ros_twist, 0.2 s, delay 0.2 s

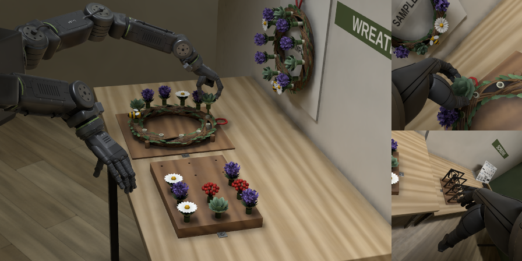R 499 -33 207, -1 0 -100, 100 -7 0, 81, tips 13 -10 103, 18 89 104, 3 90 105, -11 90 102, -24 88 86. L 373 760 93, 0 0 -100, -79 -62 0, 41, tips 13 -13 105, 20 -66 105, 6 -66 105, -9 -36 47, -18 -35 42. Base. Camera 1197 -1110 957, -38 82 -44, 90 43 3

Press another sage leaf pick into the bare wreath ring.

right_twist: {linear: {x: 0.000, y: 0.000, z: 0.000}, angular: {x: 0.00, y: 0.00, z: 0.00}}
right_gripper: {position: 0.081}
right_thumb: {thumb_x: 0.000, thumb_y: 0.000, thumb_z: 0.000}
right_index: {index_x: 0.000, index_y: 0.000, index_z: 0.000}
right_middle: {middle_x: 0.000, middle_y: 0.000, middle_z: 0.000}
right_ring: {ring_x: 0.000, ring_y: 0.000, ring_z: 0.000}
right_little: {little_x: 0.000, little_y: 0.000, little_z: 0.000}
left_twist: {linear: {x: -0.002, y: -0.004, z: -0.019}, angular: {x: 0.00, y: 0.00, z: 0.00}}
left_gripper: {position: 0.026}
left_thumb: {thumb_x: 0.000, thumb_y: 0.000, thumb_z: 0.000}
left_index: {index_x: 0.000, index_y: 0.000, index_z: 0.000}
left_middle: {middle_x: 0.000, middle_y: 0.000, middle_z: 0.000}
left_ring: {ring_x: 0.000, ring_y: 0.000, ring_z: 0.000}
left_little: {little_x: 0.000, little_y: 0.000, little_z: 0.000}
cmd_vel: {linear: {x: 0.000, y: 0.000}, angular: {z: 0.00}}
